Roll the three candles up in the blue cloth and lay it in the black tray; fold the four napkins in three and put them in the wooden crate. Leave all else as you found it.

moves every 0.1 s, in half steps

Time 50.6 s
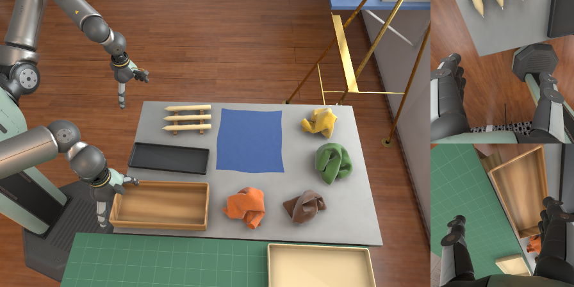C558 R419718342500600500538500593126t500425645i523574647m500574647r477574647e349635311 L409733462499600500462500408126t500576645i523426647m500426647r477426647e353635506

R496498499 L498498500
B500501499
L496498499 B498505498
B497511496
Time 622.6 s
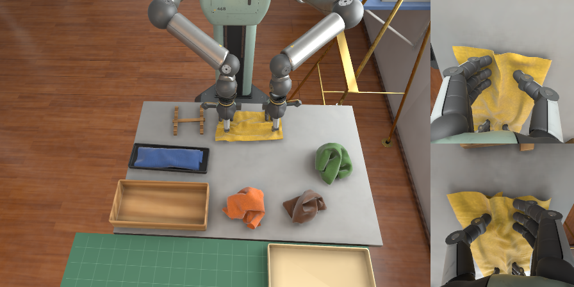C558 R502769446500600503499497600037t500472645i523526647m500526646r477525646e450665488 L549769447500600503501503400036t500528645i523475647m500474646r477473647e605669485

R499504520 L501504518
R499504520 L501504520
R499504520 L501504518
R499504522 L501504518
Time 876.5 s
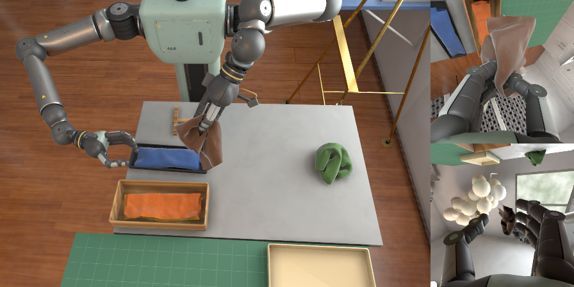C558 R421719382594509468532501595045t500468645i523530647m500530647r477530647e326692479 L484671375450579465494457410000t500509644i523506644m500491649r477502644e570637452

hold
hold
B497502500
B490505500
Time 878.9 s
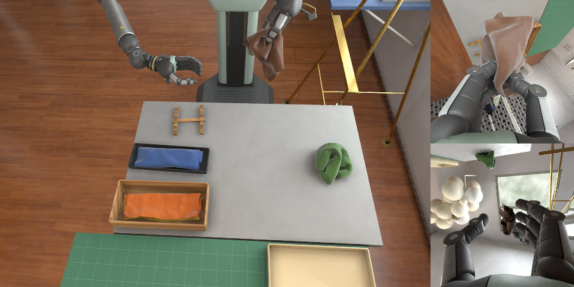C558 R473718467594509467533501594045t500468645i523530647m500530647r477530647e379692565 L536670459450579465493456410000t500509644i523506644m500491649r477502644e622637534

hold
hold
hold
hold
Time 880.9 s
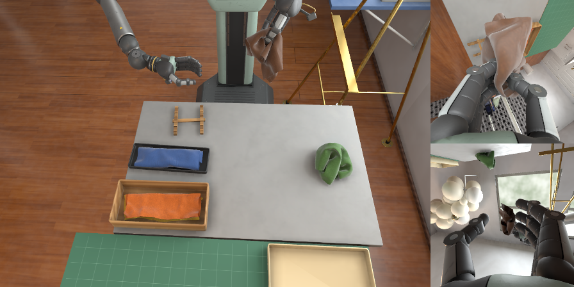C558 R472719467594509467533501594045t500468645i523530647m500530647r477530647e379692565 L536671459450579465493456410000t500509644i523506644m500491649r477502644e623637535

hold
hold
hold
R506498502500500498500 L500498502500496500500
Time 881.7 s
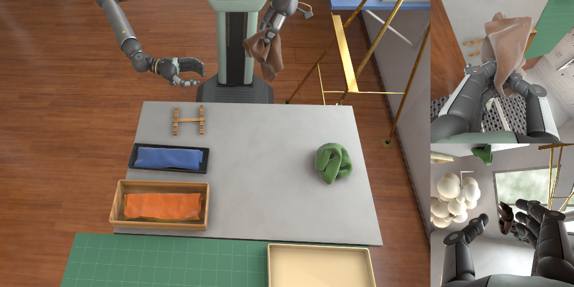C558 R476718465595503469531500595045t500468645i523530647m500530647r477530647e380694562 L534671458455580460504457410000t500509644i523506644m500491649r477502644e621636534

R528496492497494490500 L486500501498476500500
R528496494499494490500 L486498501498474500500
R528496494499494490500 L488498503500474500500
R530496494497494490500 L486498503500476500500
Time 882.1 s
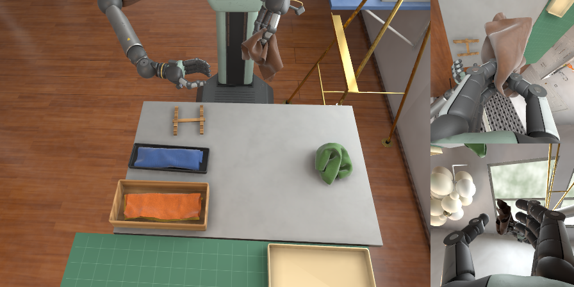C558 R481718464596497473527499596045t500468645i523530647m500530647r477530647e383698556 L531671458462579452519456412000t500509644i523506644m500491649r477502644e617633533

R530496492497496488500 L486500501500476500500
R530496492497496488500 L486500499500474500500
R530496494497494490500 L488498501498474500500e464474504
R530496494497494490500 L488498501498474500500e463468513
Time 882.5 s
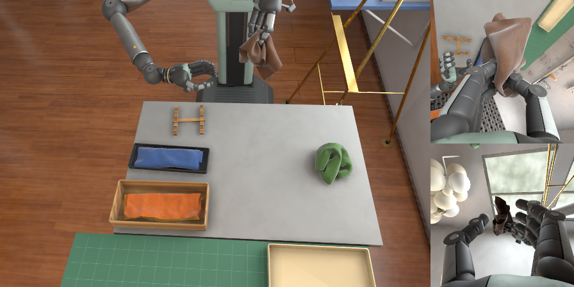C558 R488717462597488478522499598045t500468645i523530647m500530647r477530647e387702551 L528671457473579445537456418000t500509644i523506644m500491649r477502644e610629533

R530496494497494488500 L488498503500474500500e459472509
R530496494499494488500 L486498501500476500500e454474507
R528496492499496490500 L486498499500476500500e453474509
R528494492497496490500 L486498499498474502500e450478507
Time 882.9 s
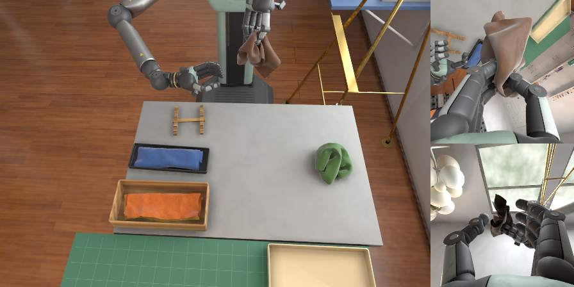C558 R494716460596479482518498598045t500468645i523530647m500530647r477530647e392707545 L524671456484580441552456427000t500509644i523506644m500491649r477502644e601623536

R530496494497494490500 L486500501498474502500e448478508
R532496494497494490500 L486498501500476500500e445476510
R532496494497494488500 L488498501500476500500e442482508
R530496494497494488500 L488498501500476500500e440486508
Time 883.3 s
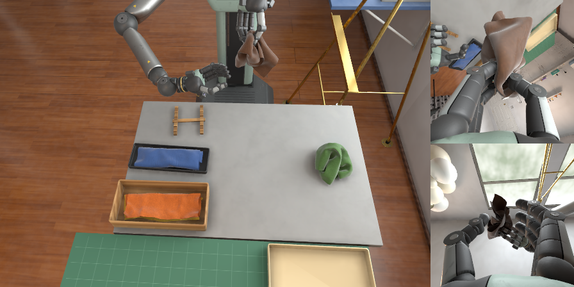C558 R500716458595471487513499599045t500468645i523530647m500530647r477530647e399712540 L521672456495579439565457438000t500509644i523506644m500491649r477502644e590618538

R530496492499496490500 L486498499500474500500e437486510
R530494492499496490500 L486498499498474500500e436488508
R530496494497494490500 L488498501498476500500e437492510
R528496494497494490500 L490498501500478500500e439494512
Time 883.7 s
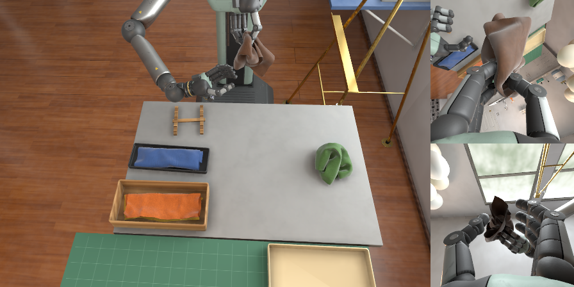C558 R506715456593464492509500600045t500468645i523530647m500530647r477530647e406718535 L518672455507579440575456451000t500509644i523506644m500491649r477502644e576615541

R524496496499496492500 L490498501500480500500e444500508
R520496497499498492500 L492498501498484500500e456502503
R516496499498498494500 L494498500498488502500e466502504
R508498499 L500498502500494502500
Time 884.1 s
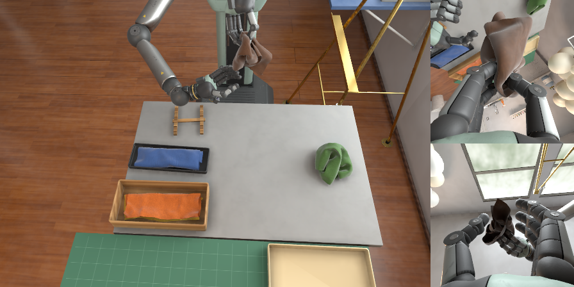C558 R510714455591459494507500600045t500468645i523530647m500530647r477530647e411722533 L516672455513579441581456460000t500509644i523506644m500491649r477502644e567615543

L502498504500498500500
hold
hold
hold
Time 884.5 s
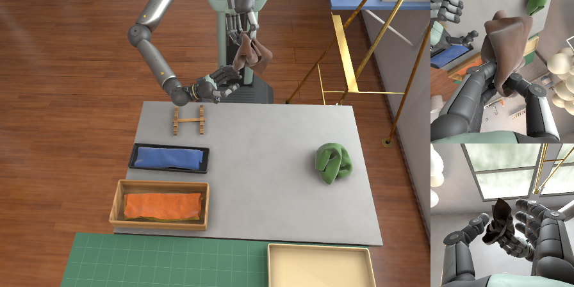C558 R510714455591459494507500600045t500468645i523530647m500530647r477530647e412722533 L516672455514579441581456460000t500509644i523506644m500491649r477502644e566615544

hold
hold
hold
hold
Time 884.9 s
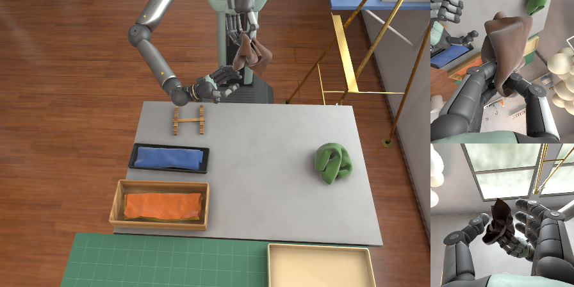C558 R510714455591459494507500600045t500468645i523530647m500530647r477530647e412722533 L516672455514579441581456460000t500509644i523506644m500491649r477502644e566615544

hold
hold
hold
L506500504500496504500
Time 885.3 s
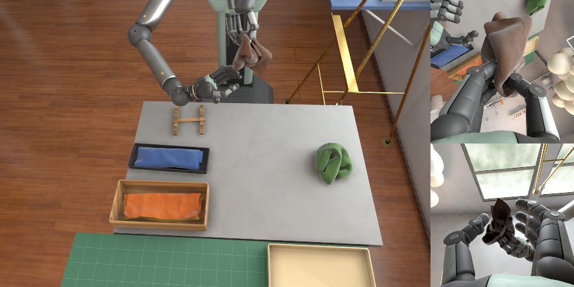C558 R510714455591459494507500600045t500468645i523530647m500530647r477530647e412722533 L516672455514579441581456460000t500509644i523506644m500491649r477502644e566615544

L512500503498492506500
R504496502500500502500 L516500505497486510500
L521500507497482514500
R502496502 L523500510497480516500
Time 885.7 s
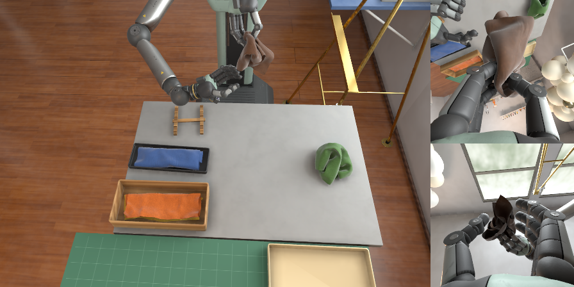C558 R510714455591460494507500600045t500468645i523530647m500530647r477530647e411722533 L520672456513579441588463470000t500509644i523506644m500491649r477502644e569615543

R502498502500498502500 L525500510495478518500e520496503
L525500508495476518500e515492511
R500496502500500502500 L525500508497476518500e517494507
R500496502500500502500 L525502510497476518500
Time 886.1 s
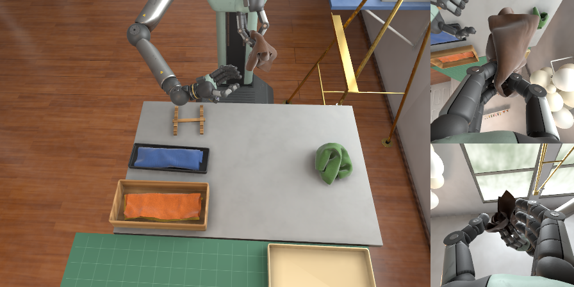C558 R510714455592461494506500600045t500468645i523530647m500530647r477530647e411721532 L525672457513580441596475488000t500509644i523506644m500491649r477502644e574613545

L525502510495476518500r500502499
R502496502500500502500 L525502508495476518500
L525502508497478516500
R500494502500498504500 L525500508495478516500
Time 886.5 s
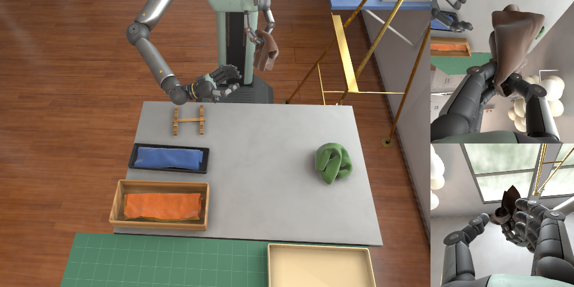C558 R510714455592462495506500600045t500468645i523530647m500530647r477530647e411720532 L529673459514579441599488506000t500509644i523506644m500491649r477503644e580613544

R500494500500498504500 L525500508495476518500e519498507
R500494500498498506500 L525500510497476518500e515492515
R502496502 L525500510495476518500e517496509
R500492500500498504500 L525500508495476518500e522502500
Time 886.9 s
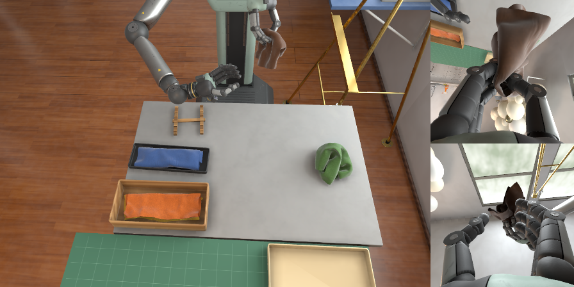C558 R510713454594465496504500600045t500468645i523530647m500530647r477530647e410717532 L534673460514579441597502524000t500509644i523506644m500491649r477503644e584612547

R500494500500498506500 L525502508497478518500
R500494500500500506500 L525502508497478518500
R500494500500500506500 L525502510495476516500
R500492500500498506500 L523500510495476516500
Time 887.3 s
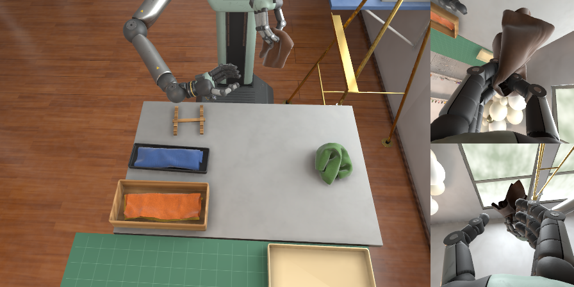C558 R509712454595469497504500600045t500468645i523530647m500530647r477530647e409715531 L540674462514579441590515541000t500508644i523507644m500491649r477503644e590613547

R500492502500498506500 L519500509495476518500
R500494502500498506500 L517500507495476518500m500517493
R500492500498498506500 L514500505497476518500
R500492498498498506500 L512500505497478518500e504498506
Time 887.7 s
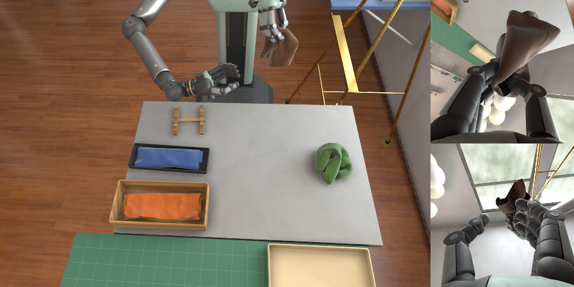C558 R509710453596474498502500600045t500468645i523530647m500530647r477530647e408712531 L543674462513580441578528556000t500508644i523507643m500491650r477503644e594614546

R500492498501498508500 L508500503495478518500e497490516
R500490500501498510500 L506498506495476516500
R498490500501498508500 L502498504495476516500
R498490500501496508500 L502500502495476518500
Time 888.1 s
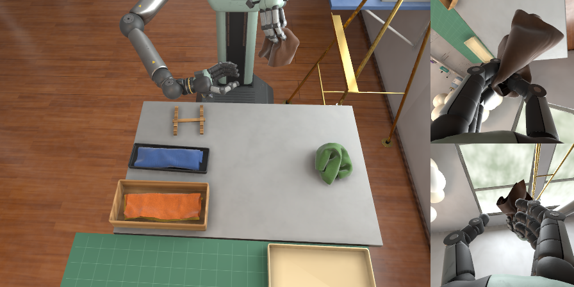C558 R509709453598479500500500600045t500468645i523530647m500530647r477530647e408707530 L543674463514579441563539567000t500508644i523507643m500491650r477503644e594613548

R500492498501496508500 L504500502495476518500
R500490498499498508500 L504498504495478516500
R500492502499498508500 L502498504497482514500
R498492502500498506500 L500498504497486512500
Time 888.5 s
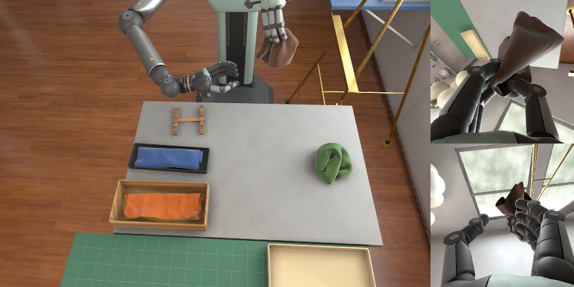C558 R508708452599485502498500600045t500468645i523530647m500530647r477530647e407703529 L544674463514579441547548574000t500508644i523507643m500491650r477503644e595614547

L500498502499490508500
R502496500500500502500
L502498502500498502500
hold
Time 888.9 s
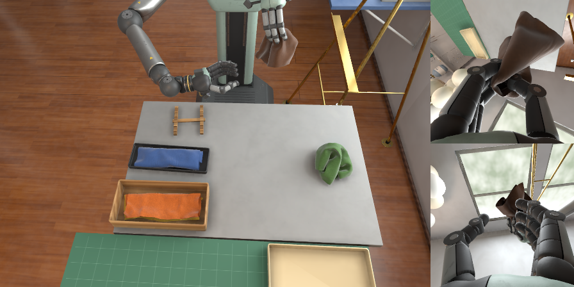C558 R508707452599486502498500600045t500468645i523530647m500530647r477530647e407702529 L544674463513580441542549576000t500508644i523507643m500491650r477503644e595614547

hold
hold
hold
R500500502
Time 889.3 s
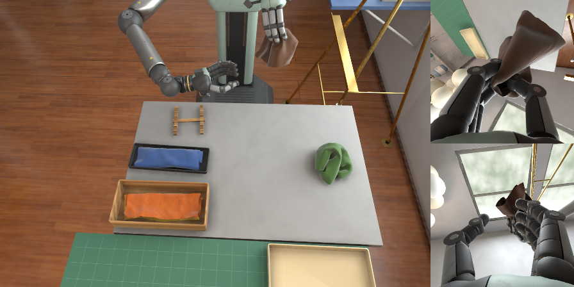C558 R508707452599486502498500600045t500468645i523530647m500530647r477530647e407702529 L544674463513580441543549576000t500508644i523507643m500491650r477503644e595614547

hold
hold
hold
hold
hold
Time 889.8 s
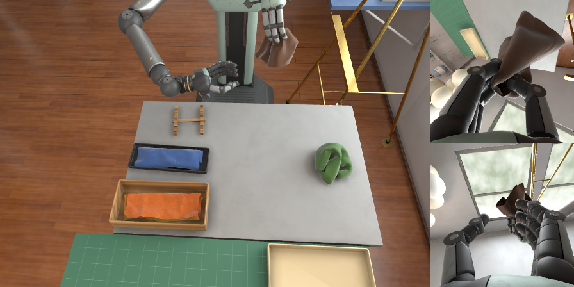C558 R508708452599486502498500600045t500468645i523530647m500530647r477530647e407702529 L544674463513580441543549576000t500508644i523507643m500491650r477503644e595614547

hold
R505498510500504500500
R511500517500508498500
R516502527498514498500
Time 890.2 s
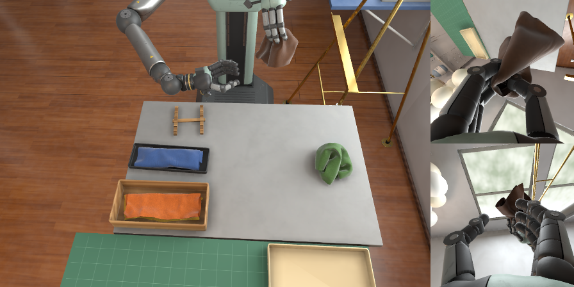C558 R510708454599485498502500600045t500468645i523530647m500530647r477530647e406702530 L544674463513580441543549576000t500508644i523507643m500491650r477503644e595614547

R520506533498518496500
R523506537498520496500e475498522
R527508540500522496500
R527504540498522496500
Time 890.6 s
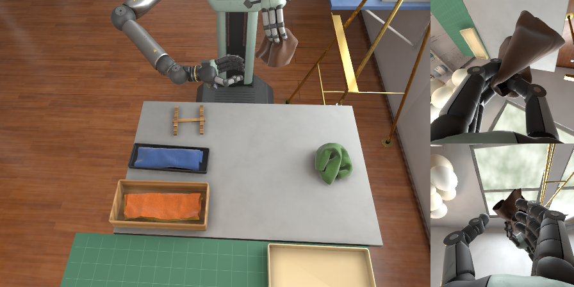C558 R515709461597482482518500598045t500468645i523531647m500531647r477530647e400702535 L544674463513580441543549576000t500508644i523507643m500491650r477503644e595614547

R527508542498522494500
R527506542498522494500
R529506542500522496500
R529506540500524496500
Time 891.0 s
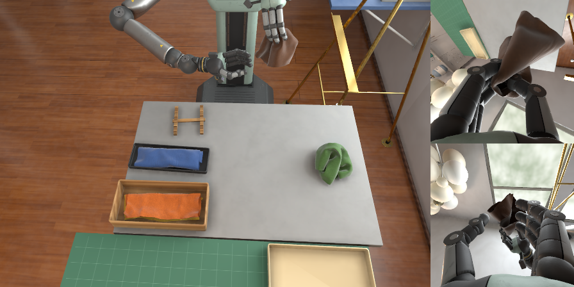C558 R520711470592479466535501594045t500468645i523531647m500531647r477530647e396705540 L544674463513580441543549576000t500508644i523507643m500491650r477503644e595614547

R529506540498522494500
R528502532498520494500
R531498518500518496500
R536492500500514498500
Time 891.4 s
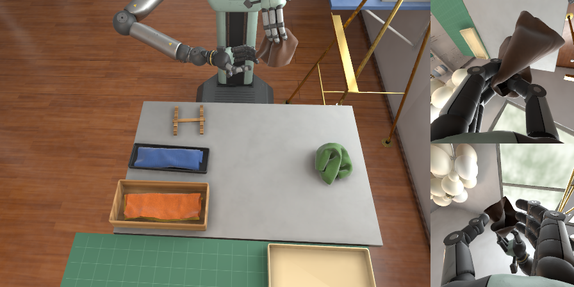C558 R526712474585476453548500588045t500468645i523531647m500531647r477530647e398711540 L544674463513580441543549576000t500508644i523507643m500491650r477503644e595614547

R539488487498510498500t500501500i500499500m500499500r500499500
R539486481498508498500e536506467
R537486479500506498500e536500467
R535484482
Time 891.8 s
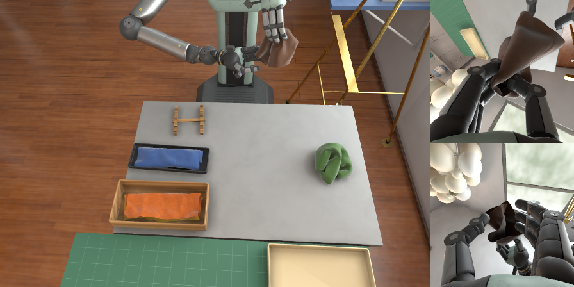C558 R534709470582474450552500585044t500468645i523530647m500530647r477530647e405713534 L544674463513580441543549576000t500508644i523507643m500491650r477503644e595614547

R529484484
R523488490
R518490493
hold
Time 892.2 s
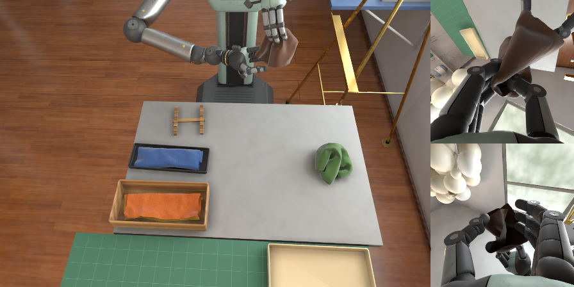C558 R539707467582474449552500585044t500469645i523530647m500530647r477530647e410712530 L544674463513580441543549576000t500508644i523507643m500491650r477503644e595614547

hold
hold
R500498502
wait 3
Rt500501500i500499500
Rt500505500i500495500m500496500r500496500
Rm500495500r500495500
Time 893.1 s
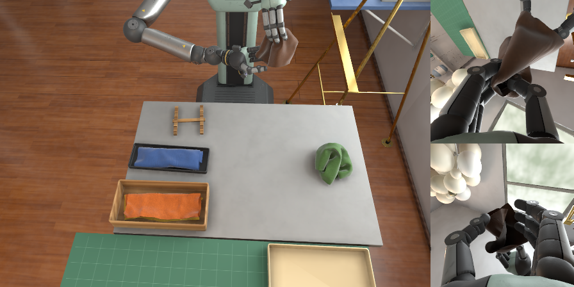C558 R539707467582474449552500585040t500471645i523527647m500528647r477528647e410712530 L544674463513580441543549576000t500508644i523507643m500491650r477503644e595614547

Rt500505500i500495500m500495500r500495500
Rt500505500i500495500m500495500r500495500
Rt500505500i500495500m500495500r500495500
Rt500505500i500495500m500495500r500495500
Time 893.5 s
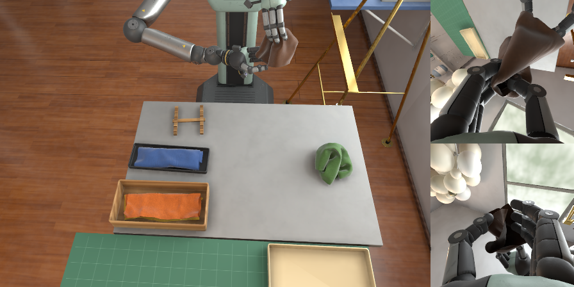C558 R539707467582474449552500585030t500476645i523522647m500523647r477523646e410712530 L544674463513580441543549576000t500508644i523507643m500491650r477503644e595614547

Rt500505500i500495500m500495500r500495500
Rt500505500i500495500m500495500r500495500
Rt500505500i500495500m500495500r500495500
Rt500505500i500494500m500495500r500495500
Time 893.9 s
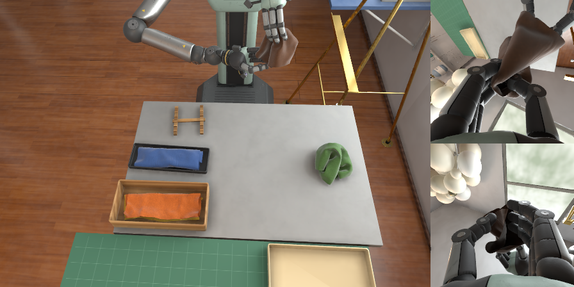C558 R539707467582474449552500585017t500482645i523516647m500516647r477516647e410712530 L544674463513580441543549576000t500508644i523507643m500491650r477503644e595614547

Rt500505500i500494500m500495500r500495500
Rt500505500i500494500m500495500r500495500
Rt500505500i500494500m500495500r500495500
Rt500505500i500494500m500495500r500495500
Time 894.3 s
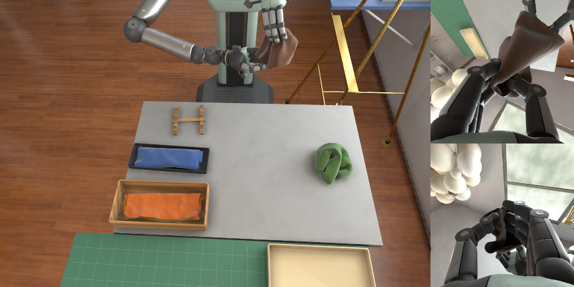C558 R539707467582474449552500585006t500487645i523509647m500511647r477511647e410712530 L544674463513580441543549576000t500508644i523507643m500491650r477503644e595614547

Rt500505500i500494500m500495500r500495500
Rt500505500i500494500m500495500r500495500
Rt500505500i500494500m500495500r500495500
Rt500506500m500494500r500495500
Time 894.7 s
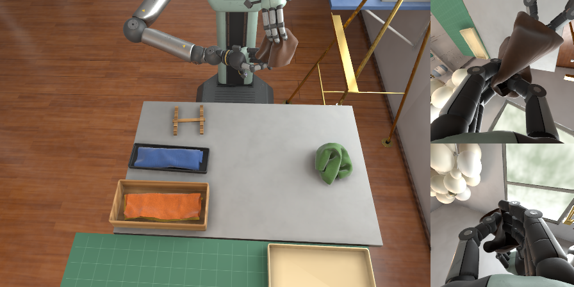C558 R539707467582474449552500585000t500491646i523502647m500507648r477505647e410712530 L544674463513580441543549576000t500508644i523507643m500491650r477503644e595614547

Rt500506499m500493499r500495500
Rt500504498i500498499m500496498r500498499
Rt500510495i500496498m500492496r500496498
Rt500516492i500493496m500489495r500494497
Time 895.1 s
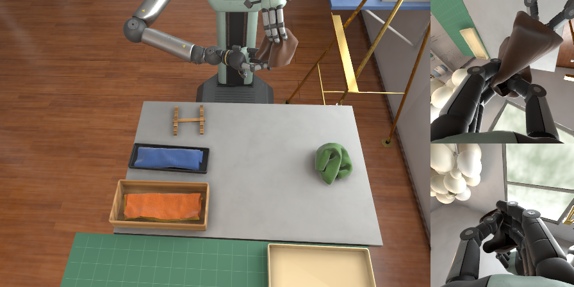C558 R539707467582474449552500585000t500492646i523499646m500508648r477501646e410712530 L544674463513580441543549576000t500508644i523507643m500491650r477503644e595614547

Rt500519490i500492496m500486494r500493497
hold
Rt500517491
hold
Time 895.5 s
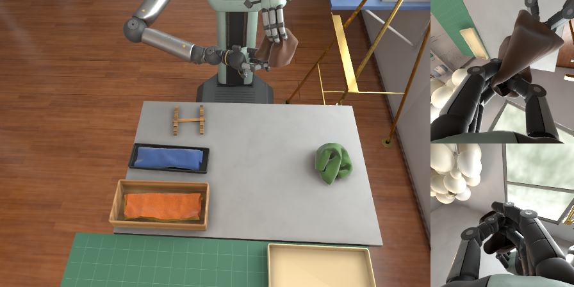C558 R539707467582474449552500585000t500494645i523493643m500509648r477495643e410712530 L544674463513580441543549576000t500508644i523507643m500491650r477503644e595614547

hold
hold
hold
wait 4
R496496500498500504500 L502498502500504498500
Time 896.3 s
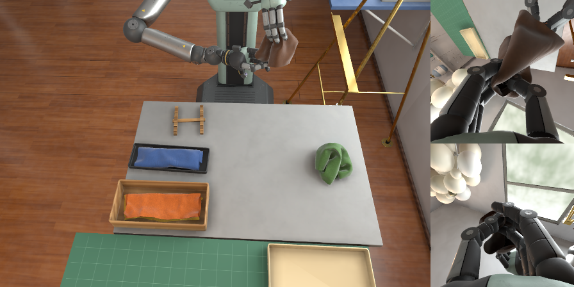C558 R539707467582474449552500585000t500495645i523492643m500509648r477495643e410712530 L544674463513580441543549576000t500508644i523507643m500491650r477503644e595614547

R492492499499500508500 L502498502500510496500
R490488497501498512500 L504498502498514496500
R488486497501496516500 L506498502498518494500e521502509
R482484495501496518500 L508496501500522494500
